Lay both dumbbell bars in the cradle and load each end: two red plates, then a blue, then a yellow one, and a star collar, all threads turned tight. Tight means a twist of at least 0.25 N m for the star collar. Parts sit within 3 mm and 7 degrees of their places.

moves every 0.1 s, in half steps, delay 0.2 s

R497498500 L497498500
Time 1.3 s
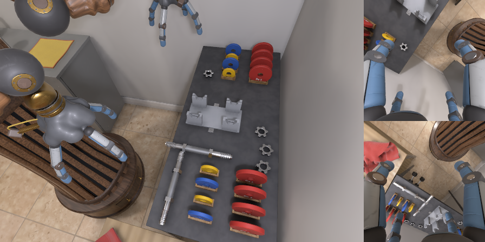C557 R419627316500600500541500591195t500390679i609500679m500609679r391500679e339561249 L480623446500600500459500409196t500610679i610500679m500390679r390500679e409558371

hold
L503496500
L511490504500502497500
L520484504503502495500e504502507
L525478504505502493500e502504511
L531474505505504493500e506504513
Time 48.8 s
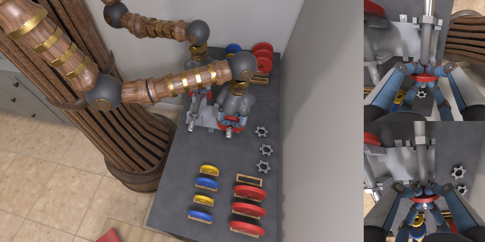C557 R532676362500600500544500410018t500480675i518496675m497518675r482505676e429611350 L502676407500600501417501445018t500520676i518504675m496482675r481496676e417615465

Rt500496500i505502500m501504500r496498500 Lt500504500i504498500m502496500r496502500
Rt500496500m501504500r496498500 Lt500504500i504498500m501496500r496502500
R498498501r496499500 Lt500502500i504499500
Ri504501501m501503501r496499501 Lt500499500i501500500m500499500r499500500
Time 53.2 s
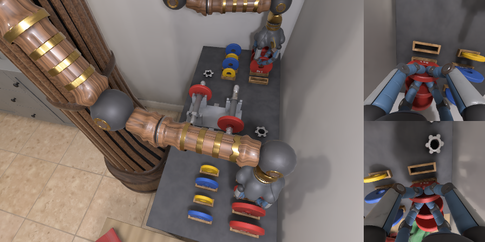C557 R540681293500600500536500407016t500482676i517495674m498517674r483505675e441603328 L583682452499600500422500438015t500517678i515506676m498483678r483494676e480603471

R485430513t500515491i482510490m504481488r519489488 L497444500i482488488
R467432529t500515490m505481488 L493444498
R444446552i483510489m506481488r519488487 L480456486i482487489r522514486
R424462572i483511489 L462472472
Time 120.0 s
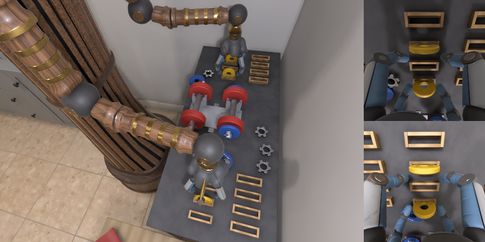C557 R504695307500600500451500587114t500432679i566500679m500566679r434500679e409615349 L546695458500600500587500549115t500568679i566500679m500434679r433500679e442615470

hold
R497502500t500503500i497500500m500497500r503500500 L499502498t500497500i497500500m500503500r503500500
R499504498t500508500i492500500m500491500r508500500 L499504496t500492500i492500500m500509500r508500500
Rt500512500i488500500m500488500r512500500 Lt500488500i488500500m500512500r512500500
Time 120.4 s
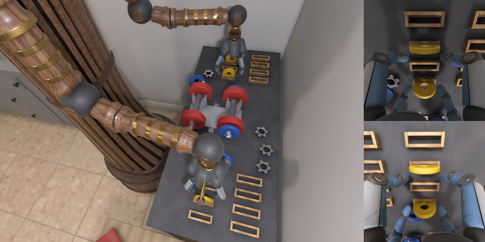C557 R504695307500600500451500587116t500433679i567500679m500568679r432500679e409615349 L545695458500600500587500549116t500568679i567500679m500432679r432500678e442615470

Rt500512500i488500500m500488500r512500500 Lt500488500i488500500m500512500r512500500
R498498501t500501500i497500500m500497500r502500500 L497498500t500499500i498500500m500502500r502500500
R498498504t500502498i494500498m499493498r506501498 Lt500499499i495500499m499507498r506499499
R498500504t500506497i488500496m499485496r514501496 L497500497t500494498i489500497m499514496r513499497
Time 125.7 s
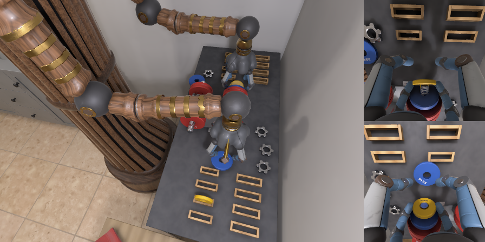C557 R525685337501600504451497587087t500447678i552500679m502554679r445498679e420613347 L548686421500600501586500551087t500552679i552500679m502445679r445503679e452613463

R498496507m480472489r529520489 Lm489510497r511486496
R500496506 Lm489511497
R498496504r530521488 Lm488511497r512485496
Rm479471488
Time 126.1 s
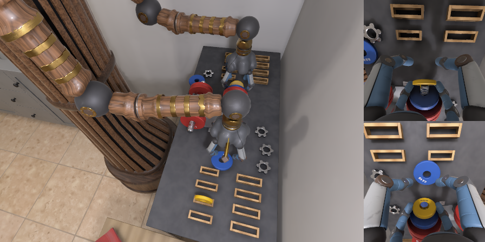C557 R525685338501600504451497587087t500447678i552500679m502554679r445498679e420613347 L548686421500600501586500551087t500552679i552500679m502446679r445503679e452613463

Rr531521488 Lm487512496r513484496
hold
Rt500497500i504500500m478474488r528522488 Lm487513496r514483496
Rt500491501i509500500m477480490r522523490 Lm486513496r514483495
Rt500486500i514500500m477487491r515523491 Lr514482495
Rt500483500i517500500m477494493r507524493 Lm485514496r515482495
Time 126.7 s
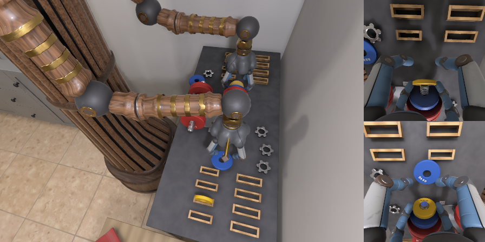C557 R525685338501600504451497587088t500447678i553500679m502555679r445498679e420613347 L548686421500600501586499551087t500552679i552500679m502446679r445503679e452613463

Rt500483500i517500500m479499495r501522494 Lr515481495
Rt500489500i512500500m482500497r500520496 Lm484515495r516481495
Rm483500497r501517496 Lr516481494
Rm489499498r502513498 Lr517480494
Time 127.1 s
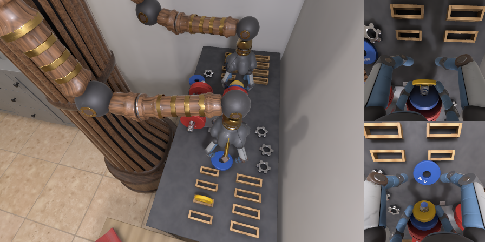C557 R525685338501600504451497587116t500428679i570500679m493564677r436506678e420613347 L548686421500600501586499551087t500552679i552500679m502446679r445502679e452613463

Rm491500499r501510498 Lm483516495
Rm493501499r500508499 Lr518480494
Rm494503500r499506500 Lm482517494r518479493
Rm496504500r498505500 Lr519479493
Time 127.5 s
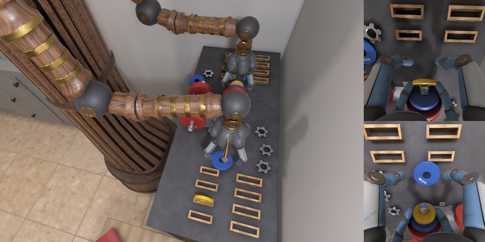C557 R525685337501600504451497587126t500423679i576500679m489569677r431511677e420613347 L548686421500600501586499551087t500552679i552500679m502446679r445502679e452613463

Rm497505500r496504500 Lr519478493
Rm498507500r495502500 Lm481518494r520478493
Rm499508500r494501500
Rm500509500r493500500 Lm481519493r521478492
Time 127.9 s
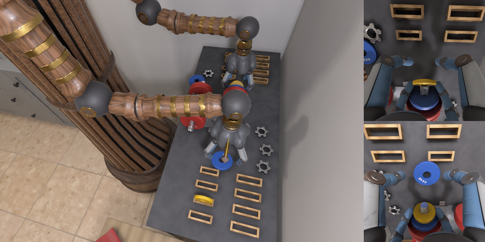C557 R525685337501600504451497587128t500423679i577500679m490570678r430510678e420613347 L548686421500600501586499551087t500552679i552500679m502446679r445502679e452613463

Rm501510500r492499500 Lm480519493r521477492
Rm502510501r492498501 Lr522477492
Rm499508500r492498500 Lm480520493
Rm500504500r494501500 Lm479520492r523477491
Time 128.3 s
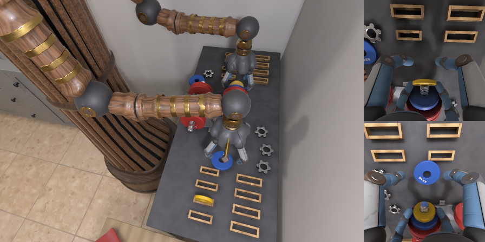C557 R525684338502600505451497587132t500423679i577500679m493575678r427508678e420613347 L548686421500600501586499552087t500552679i552500679m502446679r445502679e452613463

Rm501501500r496500500 Lm479521492
Rm506497500r498499500 Lr524477491
Rm506496500r500498500 Lm478522492r524476490
Rm505496500r503495500 Lr525476490
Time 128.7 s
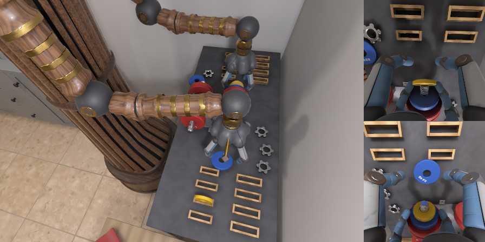C557 R525685338502600505451497587139t500423679i577500679m493582679r419506679e420613347 L548686421500600501586499552087t500552679i552500679m502445679r445501679e452613463

Rr504495500 Lm478522491
Lm478523491r526476490
Lm477523491r526476489
Lr527475489
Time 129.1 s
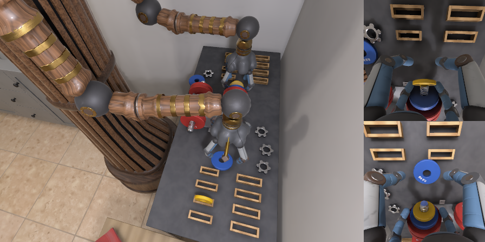C557 R525685338502600505451496587136t500423679i577500679m500578679r421502679e420613347 L548686421500600501586499551087t500552679i552500679m502445679r445501679e452613463

Lm477524491
L496494498m476524490r528475488
L497496500m476525490
L498496504r529475488
L499496511
L502498520m476527489r530475487
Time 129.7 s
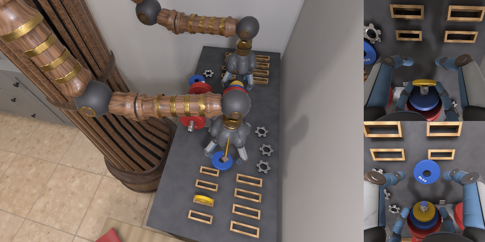C557 R525685338502600505451496587135t500423679i577500679m500578679r422500679e420613347 L548686421500600501586499551087t500552679i552500679m501445679r445501679e452613463

L505498530r531476487
L509498535m477530488r532477487
L510498539m477531488r532477486
L519498534m477532487r533477486
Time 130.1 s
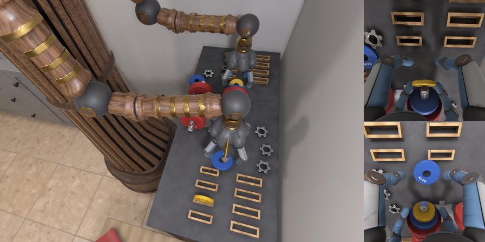C557 R525685338502600505451496587135t500423679i577500679m500578679r422500679e420613347 L549686426500600501586500551090t500552679i552500679m500442680r444499679e452613463

L533498522m477533487r533478486
L548498506m477534486
L559500494500502500500r534478485
L566500487m477535486r535478485
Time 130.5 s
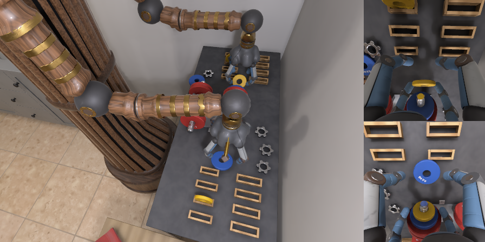C557 R525684338502600505451497587135t500423679i577500679m500578679r422500679e420613347 L555686432500600501586500551090t500552679i552500679m500443680r444499679e454612464

L566500484499502498500m477536485
L559502480m477537485r536479485
L547506472m477538484r536479484
L535510467
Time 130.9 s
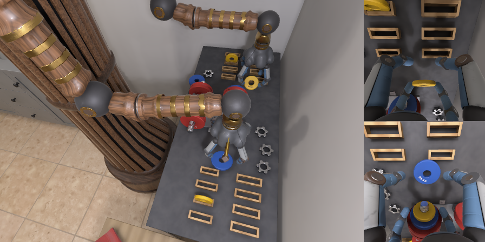C557 R525685338502600505451497587135t500423679i577500679m500578679r422500679e420613347 L569688429499600500587500550090t500552679i552500679m501443679r445499679e468608460

L525512462m477539483r537479484
L521514457
L518514457m477540482r538479483
L515512466
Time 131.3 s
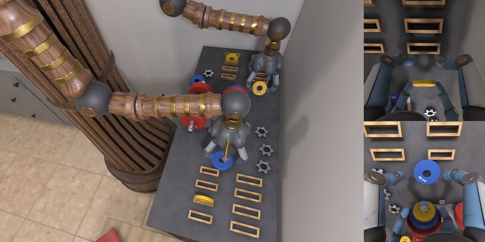C557 R525685338502600505451497587135t500423679i577500679m500578679r422500679e420613347 L577691421499600501587500550089t500552679i552500679m501444679r445500679e479602456

L509506476m477541482r539479483
L504500486
L499498496m476541481r540478482
Lm476541481
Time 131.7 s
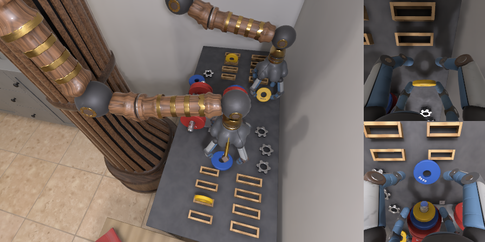C557 R525685338502600505451496587135t500423679i577500679m500578679r422500679e420613347 L580694414500600501587500550088t500552679i552500679m501445679r445501679e486598452

hold
Lr541477482
L498498501m476541480r541476481
L498502501m476542480r542476481
L498506501
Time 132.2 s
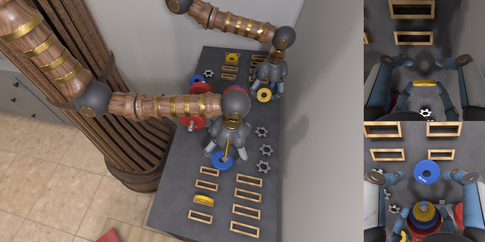C557 R525685338502600505451496587135t500423679i577500679m500578679r422500679e420613347 L580694414500600500587500550087t500552679i552500679m501446679r445502679e486597451

L498510501r542476480
L498510501r543476480
L498510504m475543479
L498510504r543475479
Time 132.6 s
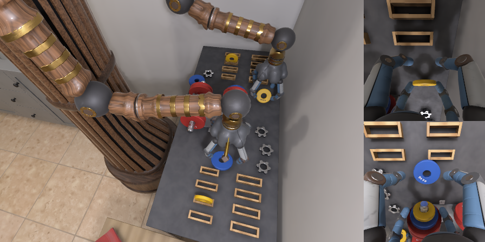C557 R525685338502600505451496587135t500423679i577500679m500578679r422500679e420613347 L581696414500600500587500550087t500552679i552500679m501446679r445502679e487597451

L498510504
L497510503
L497512503m473543479r542474479
L496510501m472542479
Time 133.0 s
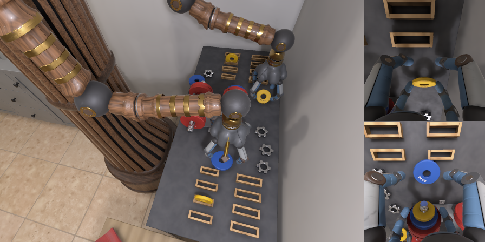C557 R525684338502600505451497587135t500423679i577500679m500578679r422500679e420613347 L581698415500600500587500550087t500552679i552500679m503446679r447502679e488596451

L494508500m471542479r541473480
L494504500m470541479
Lm469541479r541472480
hold
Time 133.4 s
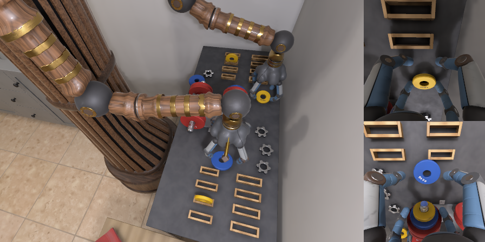C557 R525685338502600505451496587135t500423679i577500679m500578679r422500679e420613347 L581700415500600499587500550085t500552679i552500679m504447679r447502678e488596451

hold
Lt500506500i506500500m469536481r536471482
Lt500511500i512500500m468530483r529470484
Lt500515500i515500500m467523486r523469487
Lm467521486r521469487
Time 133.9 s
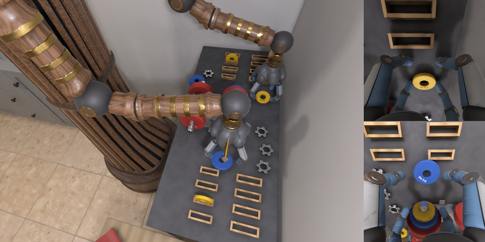C557 R525685338502600505451496587135t500423679i577500679m500578679r422500679e420613347 L581700415500600500587500550086t500553679i553500679m504447679r447502678e488596451

Lm469520488r521470488
Lm472522488r523475489
Lm475523489r524475489
Lm476524489r525480490
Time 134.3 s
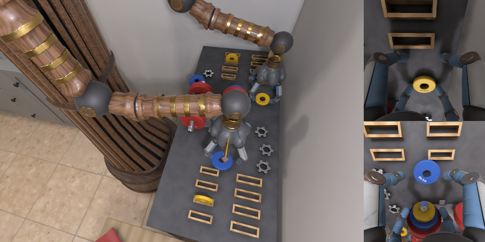C557 R525685338502600505451496587135t500423679i577500679m500578679r422500679e420613347 L581700415500600500587500550109t500567679i567500679m495439678r438493678e488596451

Lm477525490r525482491
Lm479525491r525484492
Lm481525491r525485492
Lm483525492r525486493
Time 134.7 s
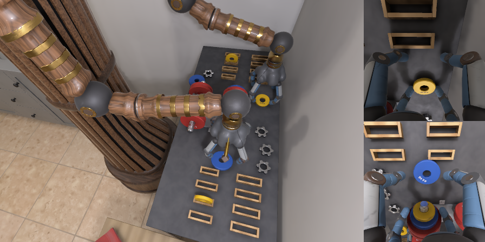C557 R525685338502600505451496587135t500423679i577500679m500578679r422500679e420613347 L581701415500600500587500550114t500568679i567500679m490434677r434491678e488596451

Lm484525493r525487493
Lm485524493r524487494
Lm487524494r524488494
Lm488523495r523489495
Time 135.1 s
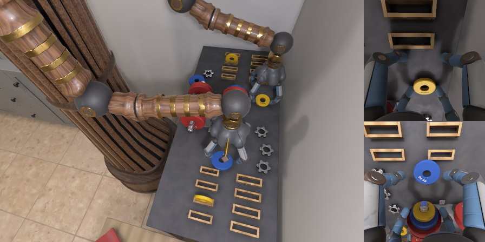C557 R525685338502600505451496587135t500423679i577500679m500578679r422500679e420613347 L581701415500600500587500550114t500568679i567500679m490434677r434492678e488596451

Lm489523495r523490495
Lm490522495r522487495
Lm491521495r521488495
Lm492521496r519489496
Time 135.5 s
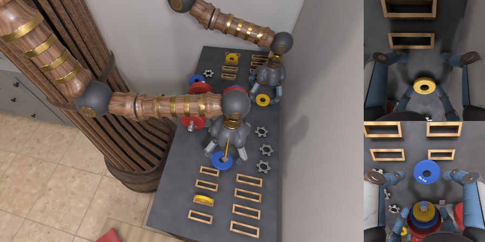C557 R525685338502600505451496587135t500423679i577500679m500578679r422500679e420613347 L581700415500600500587500550113t500568679i567500679m491435678r436494678e488596451

Lm492520496
Lm493519497r517490497
Lm493517497r516491497
Lm494516497r515492497
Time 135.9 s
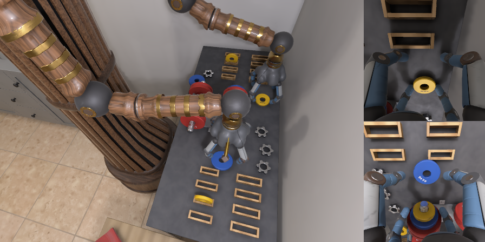C557 R525685338502600505451496587135t500423679i577500679m500578679r422500679e420613347 L581700415500600500587500550111t500568679i567500679m494437678r437494678e488596451

Lm495514497r514493497
Lm496513497r513493497
Lm496511498r512494497
Lm496510498r510495497
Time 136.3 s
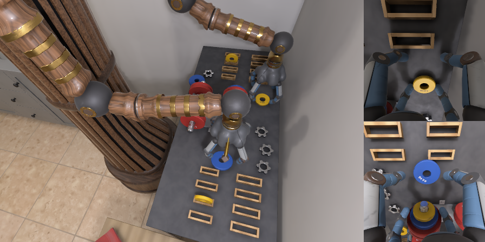C557 R525685338502600505451496587135t500423679i577500679m500578679r422500679e420613347 L581700415500600500587500550110t500568679i567500679m496438679r438494679e488596451

Lm496508498r509496498
Lm496507498r507496498
Lm496506499r506497499
Lm496504499r505498499
Lm496503499r504499499
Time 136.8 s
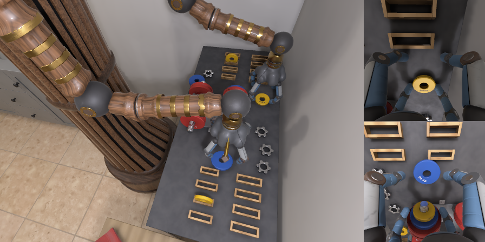C557 R525685338502600505451496587135t500423679i577500679m500578679r422500679e420613347 L581701415500600500587500550109t500568679i567500679m499439678r439494678e488596451

Lm497502499r502500499
Lm497501500r501500500
Lm498500500r500501500
Lm499499500r499502500
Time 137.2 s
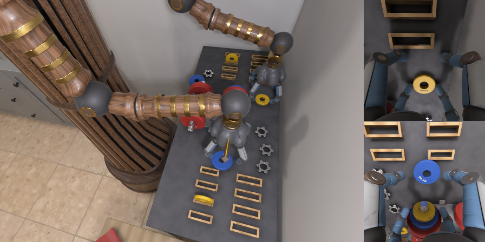C557 R525685338502600505451496587135t500423679i577500679m500578679r422500679e420613347 L581701415500600500587500550110t500568679i567500679m498438678r438496678e488596451

Lm500498500r498502500
Lm500497500r498502500
Lm502496500r496502500
Lm503496501
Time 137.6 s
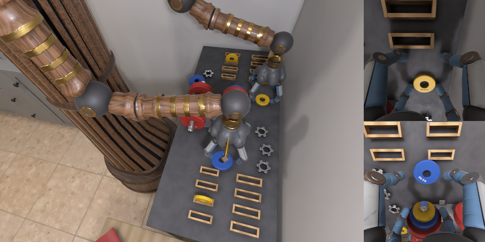C557 R525685338502600505451496587135t500423679i577500679m500578679r422500679e420613347 L581700415500600500587500550112t500568679i567500679m497437678r437498678e488596451

Lr497501501
hold
hold
L497490500
L497478500
